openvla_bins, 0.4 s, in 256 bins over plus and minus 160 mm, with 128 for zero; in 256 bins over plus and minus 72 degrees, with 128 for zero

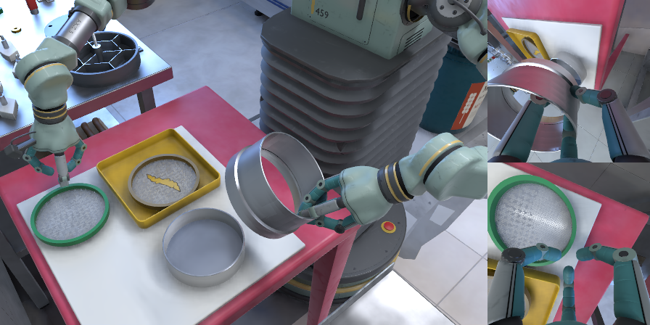R -388 27 943, -13 78 62, -46 -60 66, 26, tips 0 -21 132, 18 11 133, -18 10 133. L 107 86 759, -73 34 59, 59 75 30, 0, tips 0 10 144, 5 -2 145, -5 -1 145. Base. Camera 1457, 0 -70 -72

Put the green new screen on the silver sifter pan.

127 129 128 128 128 128 47 128 128 128 128 128 128 128 128 128 128 128 128 128 128 128 84 128 128 128 128 128 128 128 128 128 128 128 128
